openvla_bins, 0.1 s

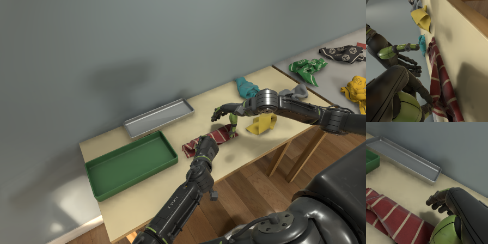R 160 19 881, -22 75 62, -57 -62 54, 88, tips 15 -5 124, 21 98 125, 4 98 125, -13 98 122, -27 95 107. L 60 93 834, -40 -14 90, -80 53 -28, 0, tips 12 -42 122, 17 -53 124, 7 -45 63, -10 -43 56, -22 -41 51. Base. Camera 1515, -2 -68 -74

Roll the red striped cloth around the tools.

126 129 130 127 133 131 233 128 128 128 128 128 128 128 128 128 128 128 128 128 128 128 128 128 128 128 128 128 0 128 128 128 128 128 128 128 128 128 128 128 128 128 128 128 128 128 128
